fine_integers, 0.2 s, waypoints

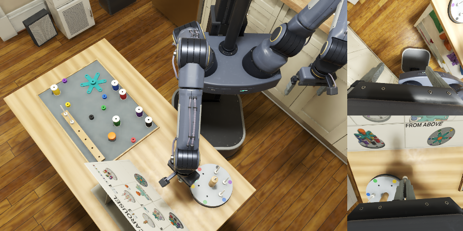R 587 -232 110, 0 0 -100, -72 -69 0, 4. L 319 205 294, 0 0 -100, 0 -100 0, 110. Base. Camera 874 -314 1185, -45 5 -89, 1 100 5
58683,-23196,10964,28851,-12370,-52,435,31870,20490,29411,-31414,15,-30,11000,0,0,0

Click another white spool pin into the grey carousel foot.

61276,-18353,10376,28888,-12363,-27,35,31876,20521,29400,-31413,15,-23,11000,3,-2,3
